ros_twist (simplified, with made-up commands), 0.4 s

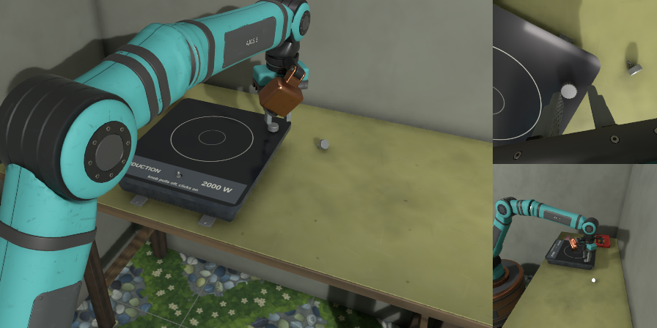R 875 228 97, 0 1 -100, 88 -47 0, 35. Base. Camera 175 -365 639, 57 56 -59, 71 -70 1

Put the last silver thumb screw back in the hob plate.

twist: {linear: {x: 0.159, y: -0.106, z: -0.008}, angular: {x: 0.38, y: -0.13, z: 0.57}}
gripper: {position: 0.040}
cmd_vel: {linear: {x: 0.000, y: 0.000}, angular: {z: 0.000}}
